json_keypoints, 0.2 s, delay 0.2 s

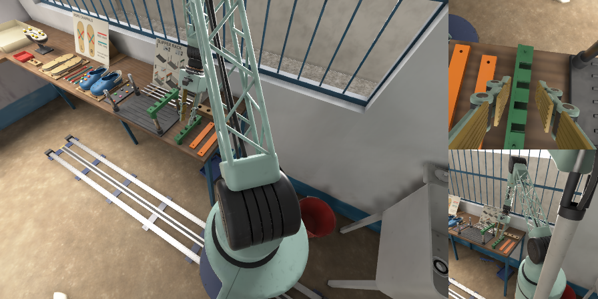R 560 -384 108, 2 47 -88, 100 -3 0, 43. Base. Camera 17 147 843, 29 -50 -81, -86 -50 0
{"arm": {"points": [557.9, -440.9, 213.7, 528.3, -383.5, 107.7, 591.6, -385.4, 107.9]}, "base": [0.0, 0.0, 0.000]}

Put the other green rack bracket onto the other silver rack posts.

{"arm": {"points": [557.8, -440.5, 173.0, 527.3, -383.7, 66.9, 590.7, -385.5, 66.7]}, "base": [0.1, 0.1, 0.000]}
